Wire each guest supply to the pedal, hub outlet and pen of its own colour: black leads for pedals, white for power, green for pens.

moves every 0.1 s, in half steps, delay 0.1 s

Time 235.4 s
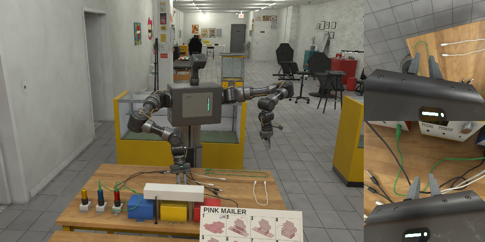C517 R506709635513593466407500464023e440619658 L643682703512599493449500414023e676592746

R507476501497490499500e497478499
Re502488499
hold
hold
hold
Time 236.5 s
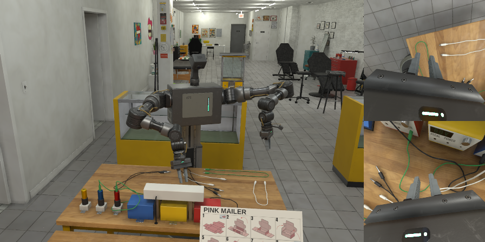C517 R507705635516593466409500458023e440617658 L643682703512599493449500414023e676592746

R520496515503488501500
R530496522503484501500
R540494530503478501500
R548494538503472501500
R556494545503466503500
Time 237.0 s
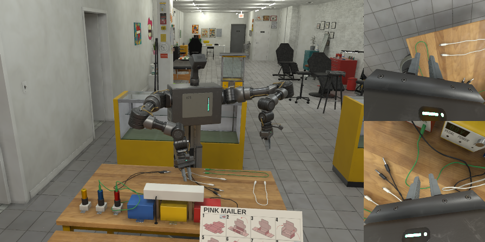C517 R515704641520593471417501444023e444616657 L643682703512599493449500414023e676592746

R562494549503464503500e549490491
R563498551504464505500
R563504551504464505500
R563510551503462503500
R562514549503462503500
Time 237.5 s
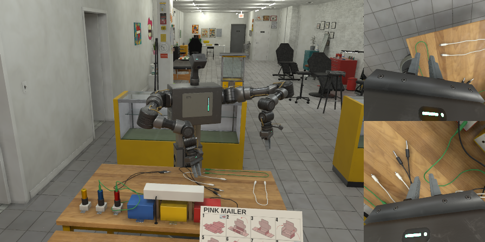C517 R529704652524595480436500423023e455616655 L643682703512599493449500414023e676592745

R560520550502464504500
R560526550502464505500
R557528549502466505500e565512503
R550526543502468504500
R543520536501474502500
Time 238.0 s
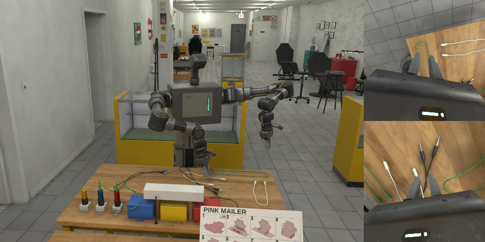C517 R546710665525596491466500406023e474620656 L643682703512599493449500414023e676592745

R532516527501480502500
R522512519501486502500
R514508511501490502500
R508504507
hold
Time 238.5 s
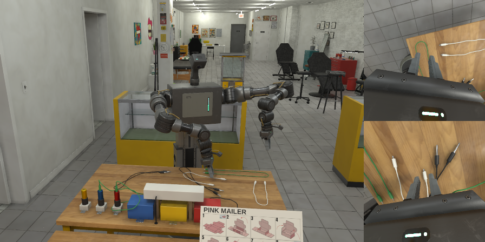C517 R551713670525597494477500403023e480622657 L643682703512599493449500414023e676592745

hold
hold
hold
R498506501498502496500
R496516502499502492500
R495530502496502486500
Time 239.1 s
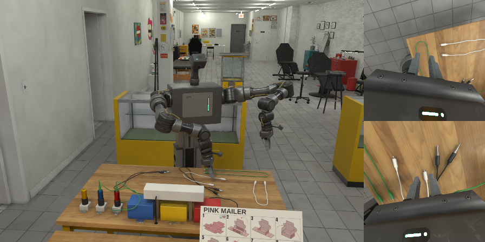C517 R551714670526596494476500403023e478624657 L643682703512599493449500414023e676592745

R495540502496502482500
R492548501495502480500
R492550501496502482500
R495542502497502488500
R496532502497502493500e485526507
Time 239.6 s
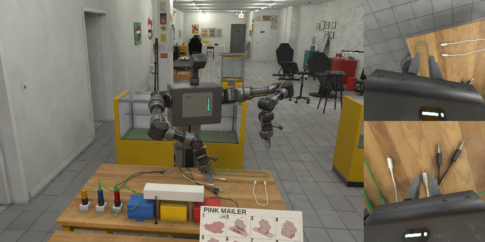C517 R550723670538592490475500403023e469635658 L643682703512599493449500414023e676592746

R500520500e495512502
R502512499
R500506500
hold
hold
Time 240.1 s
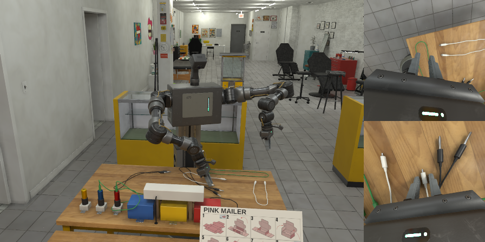C517 R549729670541590489474500403023e467639659 L643682703512599493449500414023e676592746

R501500502500500500477
hold
R500500500
hold
hold
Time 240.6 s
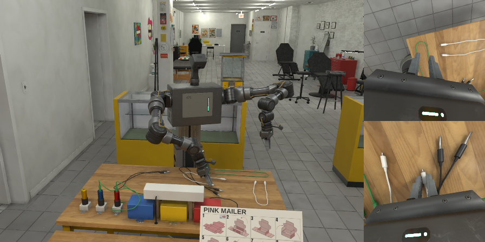C517 R549729670541590489474500403010e467639659 L643682703512599493449500414023e676592746

hold
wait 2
R500492500
R496482502
R488468508504498500500
R477454513507496501500
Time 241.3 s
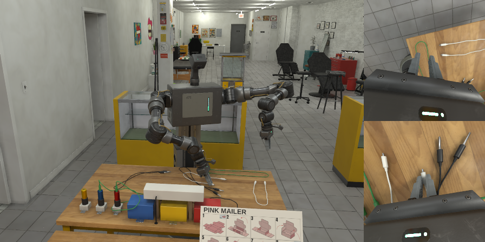C517 R549727671541590489474500403010e466637658 L643682703512599493449500414023e676592746

R463438521512494501500
R451424527516494502500
R439416534521492502500e441432491
R432412539523492503500e434428495
R429412541523490503500e428426500
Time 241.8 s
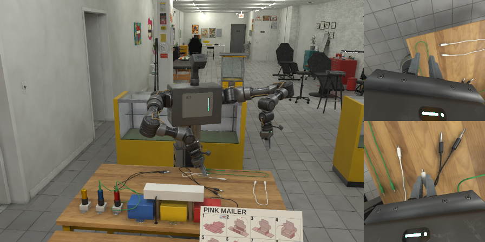C517 R538709677541591502479512403010e453623656 L643682703512599493449500414023e676592746

R429412541523490503500
R430410538522490501500
R433408537522490501500
R444404532524490500500
R460398523522490501500
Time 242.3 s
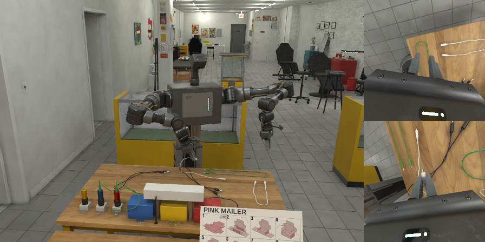C517 R522689686539590520486528405010e437610659 L643682703512599493449500414023e676592746

R478392510522490501500e464432518
R493386503522490499500e475430518
R503382497522490499500
R506380495520490500500
R506380495516492497500
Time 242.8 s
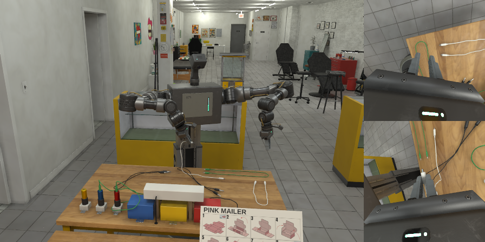C517 R517659688537583541494546411010e428591664 L643682703512599493449500414023e676592746

R508380499510492493500
R509382500500492491500e495440522
R511382506492494488500e493434527
R513384509483496486500
R512388512477496484500
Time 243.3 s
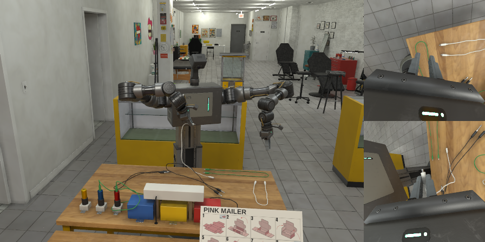C517 R519629688540580545503548412010e426576670 L643682703512599493449500414023e676592745

R512394512476496485500
R509400511476496487500
R509410511479496488500
R510418508481498487500e493454534
R510426508482498489500
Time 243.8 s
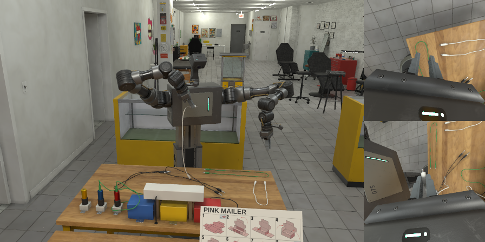C517 R522604691548582529510528405010e424563678 L643682703512599493449500414023e676592745

R508430507482498490500
R508432507483498492500
R508432507483498492500
R508432507482498490500
R508432507482498490500
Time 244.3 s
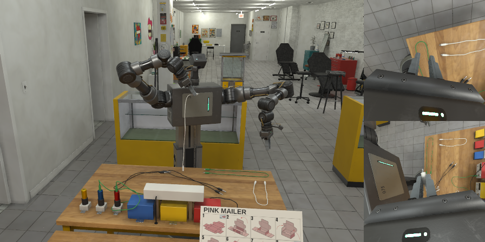C517 R524588693554582519513514402010e424555684 L643682703512599493449500414023e676592745

R508432507482498490500
R508432507483500492500e501464537
R508440507486500493500e500468535
R507450506488500492500
R504462505491500495500
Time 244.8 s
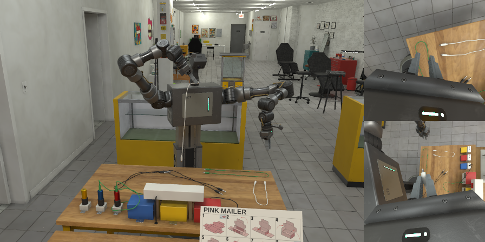C517 R525571695560580508515498401010e425546692 L643682703512599493449500414023e676592745

R501474502494498496500
R500486500
R500496500497500499500
hold
hold
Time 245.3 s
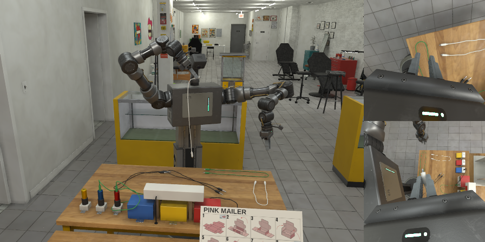C517 R526565695562578504515493401010e425544695 L643682703512599493449500414023e676592746

R500500500
hold
hold
hold
hold
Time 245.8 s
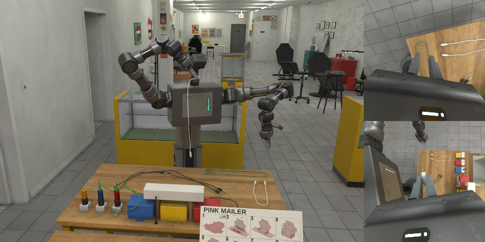C517 R526566695562578504515493401010e425544695 L643682703512599493449500414023e676592746

hold
hold
hold
hold
hold
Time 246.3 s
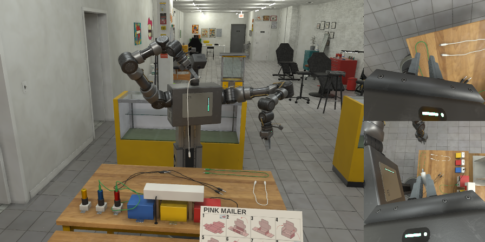C517 R526566695562578504515493401010e425544695 L643682703512599493449500414023e676592746

hold
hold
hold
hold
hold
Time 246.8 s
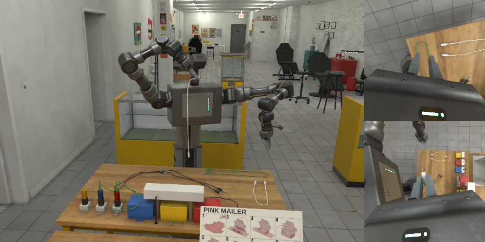C517 R526566695562578504515493401010e425544695 L643682703512599493449500414023e676592746

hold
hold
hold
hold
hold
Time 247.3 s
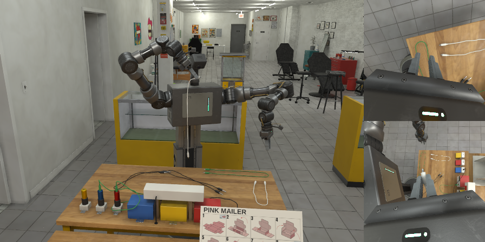C517 R526566695562578504515493401010e425544695 L643682703512599493449500414023e676592746

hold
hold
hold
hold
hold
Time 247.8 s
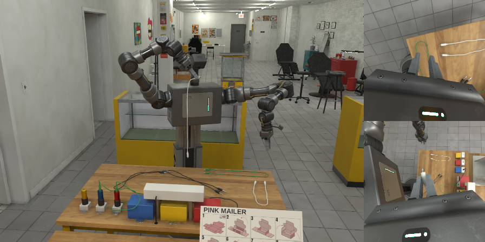C517 R526566695562578504515493401010e425544695 L643682703512599493449500414023e676592746

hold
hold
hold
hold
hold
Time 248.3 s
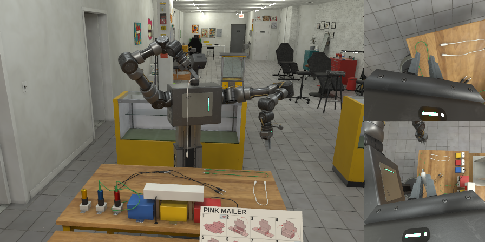C517 R526566695562578504515493401010e425544695 L643682703512599493449500414023e676592746

R492504497503502501500
R486512493504506500500
R473520488506510499500
R462526484506512499500
R450532481509514500500
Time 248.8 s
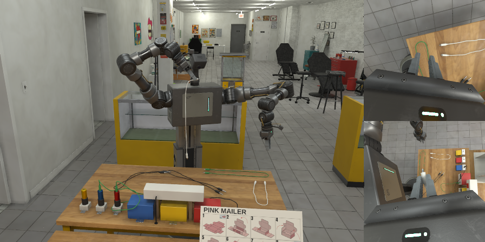C517 R522569693562578503509496401010e421547694 L643682703512599493449500414023e676592746

R443538480510516502500
R440540479512516501500
R441540476511516500500e443540510
R441540476511518500500e444542512
R441540476509518500500e449542512
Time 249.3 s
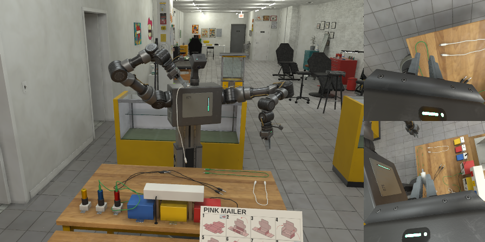C517 R507579687563578501495506400010e407558695 L643682703512599493449500414023e676592746

R439540477509518500500e451544513
R441540476511518500500
R442540478511518500500
R444540477511518500500
R446544474511518500500
